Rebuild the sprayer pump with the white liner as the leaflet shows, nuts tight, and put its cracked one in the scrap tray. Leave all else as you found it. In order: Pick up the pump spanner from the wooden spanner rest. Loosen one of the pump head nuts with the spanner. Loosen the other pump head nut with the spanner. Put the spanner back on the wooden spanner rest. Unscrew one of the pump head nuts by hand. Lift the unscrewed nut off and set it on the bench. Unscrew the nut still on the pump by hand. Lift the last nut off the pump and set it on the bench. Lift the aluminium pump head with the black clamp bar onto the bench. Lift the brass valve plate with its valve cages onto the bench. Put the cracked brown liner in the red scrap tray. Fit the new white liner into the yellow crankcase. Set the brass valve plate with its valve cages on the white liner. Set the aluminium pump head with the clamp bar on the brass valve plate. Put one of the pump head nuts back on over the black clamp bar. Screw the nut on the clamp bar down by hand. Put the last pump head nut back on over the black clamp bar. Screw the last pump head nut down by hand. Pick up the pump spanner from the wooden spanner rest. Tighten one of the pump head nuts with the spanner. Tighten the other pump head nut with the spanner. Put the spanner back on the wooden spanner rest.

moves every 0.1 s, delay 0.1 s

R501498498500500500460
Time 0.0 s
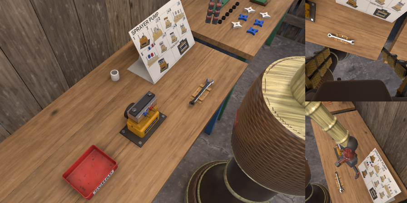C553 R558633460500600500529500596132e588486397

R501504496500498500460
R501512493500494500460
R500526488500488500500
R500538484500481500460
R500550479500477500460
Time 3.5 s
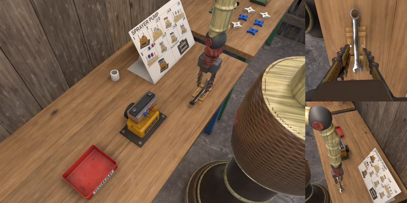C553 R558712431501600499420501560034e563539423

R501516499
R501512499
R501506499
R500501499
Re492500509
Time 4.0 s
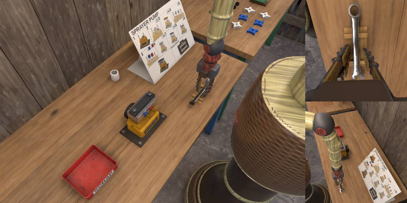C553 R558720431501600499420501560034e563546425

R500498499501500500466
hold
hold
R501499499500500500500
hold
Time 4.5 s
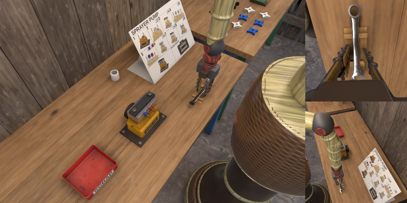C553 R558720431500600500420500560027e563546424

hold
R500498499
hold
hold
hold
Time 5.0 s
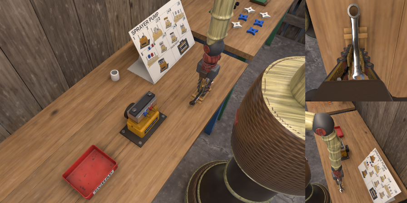C553 R558720431500600500420501560017e563546424

R501488499
R500478499
R496470499500502500500
R491470496500506500500
R478471495500514500500
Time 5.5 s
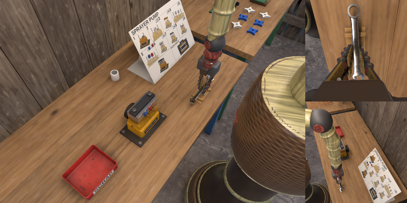C553 R557713431500600500421500561017e563540422

R465473492500522500500
R451472490500530500500
R444470488500535500500
R440467487500537500500
R440466487499538501500
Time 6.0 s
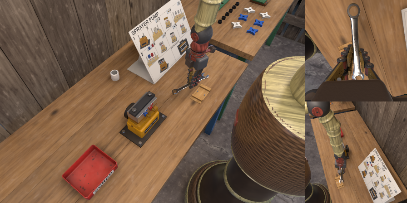C553 R539700427501600500451500587017e553528412

R441466487499538501500
R441467487499538501500
R441467487500538501500
R440466488500538501500
R440466487499537501500
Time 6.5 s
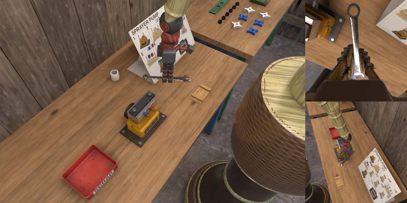C553 R509684421501600500514500599017e542518397

R440467488499537501500
R444474488500535500500
R450482490500531500500
R462492491500523501500
R474499495500515502500
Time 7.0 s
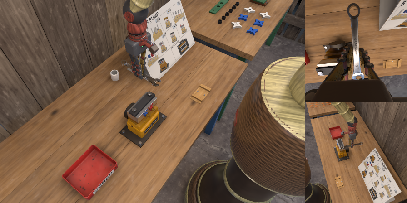C553 R481671415502600500569499573017e534516387

R489507497500507501500
R498512499
R501509500
hold
hold
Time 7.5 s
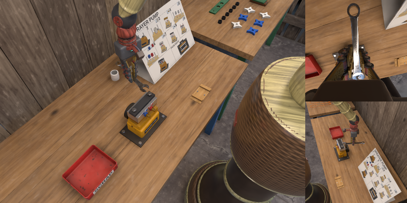C553 R473675414500600500578500563017e530521386

hold
hold
R502499500
hold
R502498500
hold
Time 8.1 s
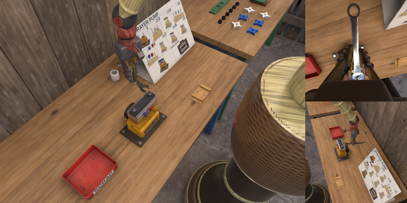C553 R474675414500600500578500563017e530521386

R502498500
hold
hold
R502503500500502500500
R503508500500503500500
R503512500
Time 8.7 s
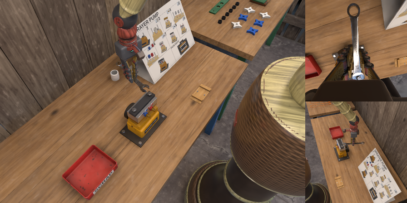C553 R474675414500600500578500562017e530521386

R502510500
R502506499500500501500
R503501498
R504498497
R507498495
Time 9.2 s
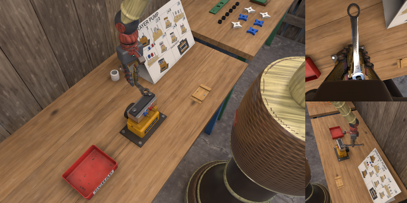C553 R475680414500600500580500561017e529524387

R508498494
R509498494
R508498494
R507499495
R505499496
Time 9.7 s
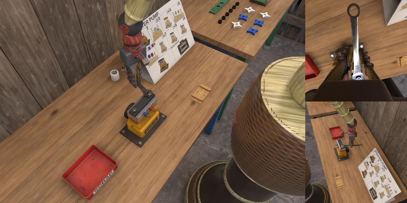C553 R478680411500600500579500561017e530522386

hold
R499499496500496500500
R496498493500492500500
R494498490500489500500
R493498488499487501500
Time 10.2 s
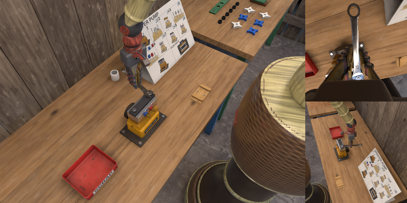C553 R478681410501600500577499564017e529523385

R491497485499482501500
R490497482499477501500
R490497480499475501500
R492497480499475500500
R495497480499476500500
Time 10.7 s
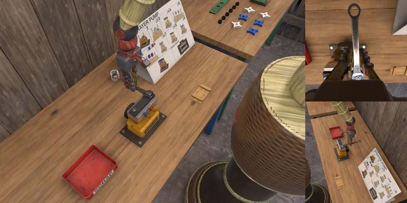C553 R474681405500600500554499584017e527523382

R496497481499477500500
R498498481499478500500
R500498483499480500500
R501498489499487500500
hold
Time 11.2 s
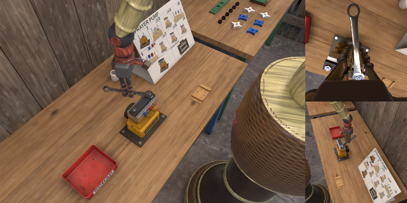C553 R471680396500600500516500599017e526522377

R502498498499500499500
hold
hold
R500498501500503500500
R498498502500504500500
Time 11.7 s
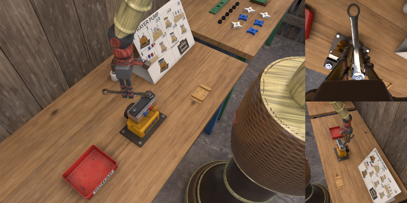C553 R471680395500600500511500599017e526523377

R492498501500504500500
R487496499
R488488497
R493479496500500500500
R493478488500497500500
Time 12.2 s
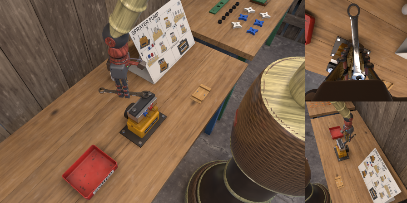C553 R467679396500600500515500599017e524524376

R489483477500493500500
R481492460500488500500
R473496449500485500500
R472500447499485500500
R477501454499487500500
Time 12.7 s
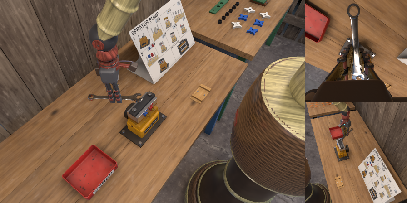C553 R459673381500600500501500600017e522521366

R486506471499491501500
R495510486499495501500
R500508498
hold
R501498501
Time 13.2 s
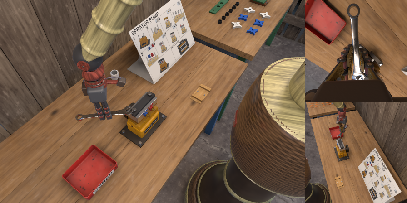C553 R452677367500600499487501599017e518526359

hold
hold
R501501501
R501504502500499500500
R501506502
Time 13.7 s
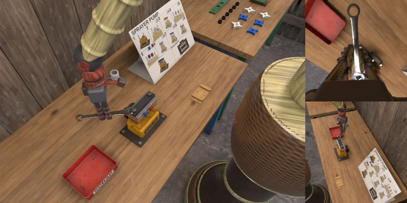C553 R452678367500600499487501599017e518526359

R501505501
R502503501
R504500501
R506498503
R508498504
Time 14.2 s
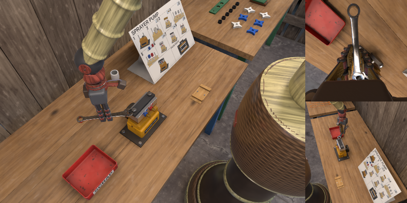C553 R452681368501600500486501599017e517528359

R510498504
R510498504
R510498504
R510498504
hold
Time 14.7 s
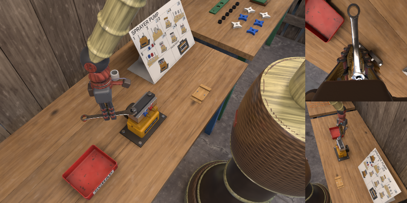C553 R456681369500600500486501599017e518527360

hold
R503498496500496500500
R504498492500492500500
R505498489500489500500
R507498487499487500500
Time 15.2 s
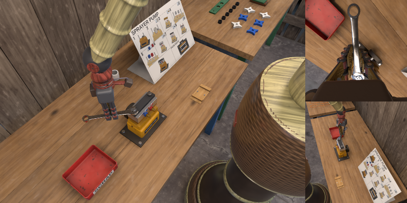C553 R457681369500600500482500598017e519526360

R509498484500482500500
R511498482500478499500
R512498481499476499500
R513498483499476499500
R514498485499477499500
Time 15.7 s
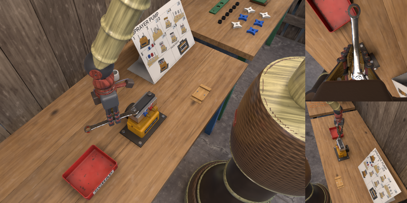C553 R459681363500600501453499588017e520524356

R514498486499477499500
R514498488499478499500
R513498490499480499500
R509498495499487499500
R505498498
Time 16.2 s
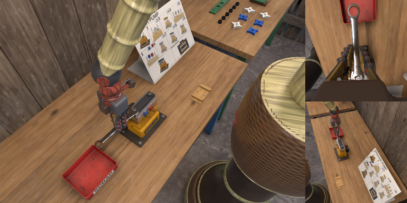C553 R465681356500600500422500563017e521522353

hold
hold
R500498499500502500500
R497498497500504501500
R496498492
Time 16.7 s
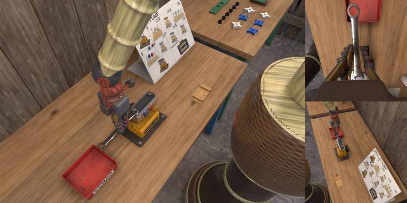C553 R466681356501600499420501560017e521522352

R496496489
R497488490500500500500
R501479497
R511478508
R523483519
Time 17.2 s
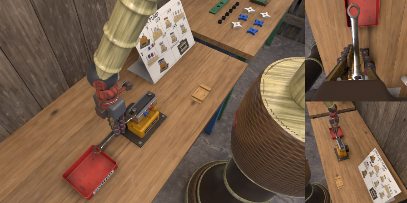C553 R464677352500600500422500562017e522520350

R537489531
R546493540
R553496545
R555498546
R555499545
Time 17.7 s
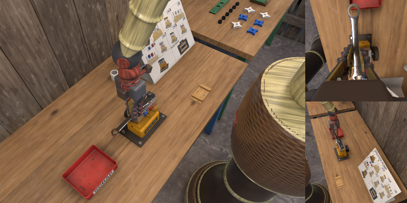C553 R482673367500600499422501562017e532511360

R556500545
R556502546
R555505546
R555508546501499499500
R555509546
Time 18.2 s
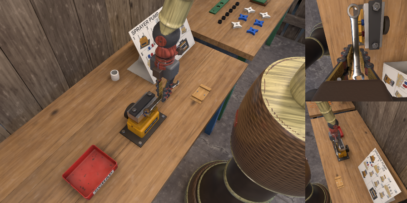C553 R509674390500600499422501562017e543507376

R555512545
R553517543
R547530539
R542542535
R539548531
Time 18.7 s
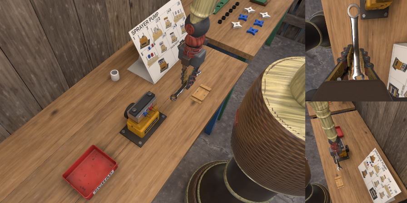C553 R534682411500600499421501561017e554512396

R537549530
R537548529
R536546528
R528538522
R518528515
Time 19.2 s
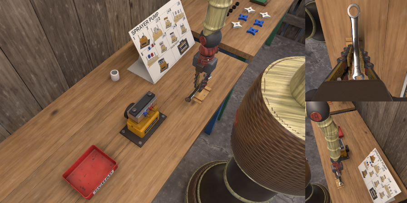C553 R553707427501600499421501561017e560534418

R509519507
R504513504
R501510501
R501509500
R501506499
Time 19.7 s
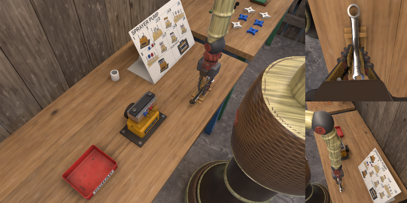C553 R558718431500600499421501561017e563544424

Re512507478
Re512504477
Re513504476
Re513504476
Re513504477
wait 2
R500499500500500500517
Re503502494
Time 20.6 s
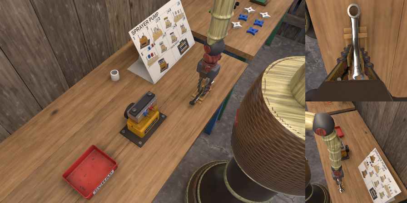C553 R558720431500600499421501561017e563546425

hold
hold
hold
R501498499
hold
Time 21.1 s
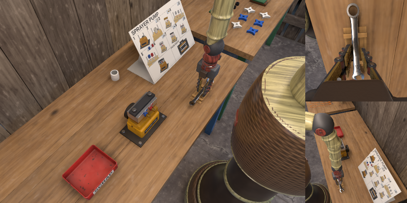C553 R558720432500600499421501561030e563547424

hold
hold
R500498499
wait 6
R500498498
hold
hold
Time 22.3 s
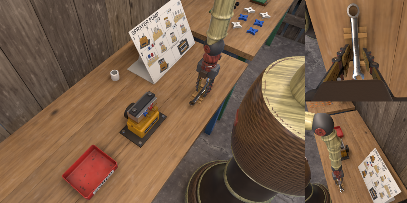C553 R558720431500600499421501561034e563546424

hold
R500487499
R498476498500503500493
R492471496501513500500
R487474490500525500500
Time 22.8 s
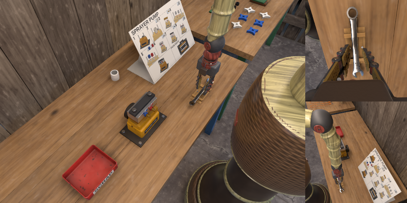C553 R557714431500600499423501564034e563542423

R478476486500539500500
R472477483500549500500
R469477482500554500500
R469477482499556500500
R469476482499556500500
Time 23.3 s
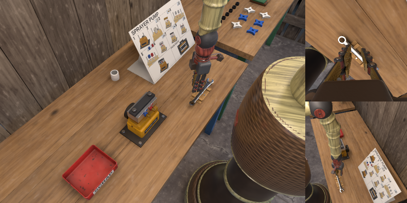C553 R545703424500600500488500599027e553531417

R469476482499556500500
R470476481500555500500
R470476481500556501500e479481480
R470476481500556501500
R468474480499560501500
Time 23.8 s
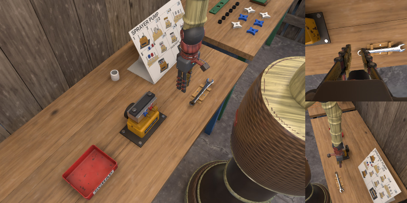C553 R530692415500600500571500570027e540519409

R466473479499562500500
R467476480499560499500
R466474480499563498500
R461470478500571498500
R457467476500578499500
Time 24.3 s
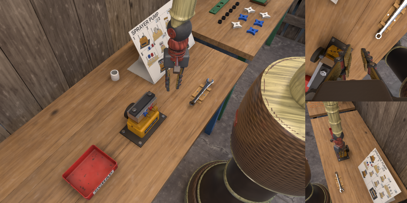C553 R516682407499600499600500491027e535511398

R456470474500580499500
R457475474500576500500
R461484476500567500500
R467493480500553500500
R479500488499534500500
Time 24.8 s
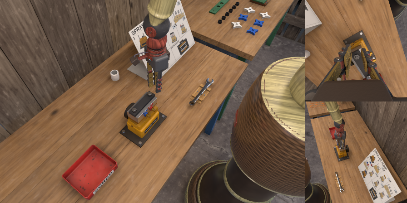C553 R496672395501600500530500405027e531505381

R490503494499519501500
hold
R502500500500503501500
hold
R501499500500500500500
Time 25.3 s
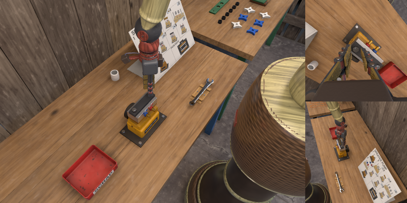C553 R493673394500600500513500401027e529506380

hold
hold
hold
hold
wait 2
R502498501
